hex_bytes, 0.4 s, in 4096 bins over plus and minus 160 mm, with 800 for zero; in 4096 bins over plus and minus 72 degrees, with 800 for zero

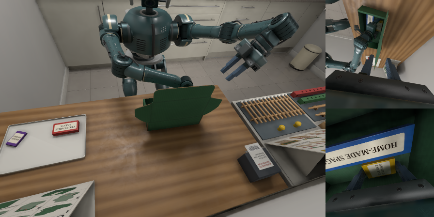R 173 692 505, 7 96 -26, 98 -1 21, 83. L 282 358 482, -53 84 -10, 22 2 -98, 35. Base. Camera 712, 8 77 63, 99 -10 0

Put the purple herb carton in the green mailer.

7FC8037E6800800800241800800800800800800AF7800800800
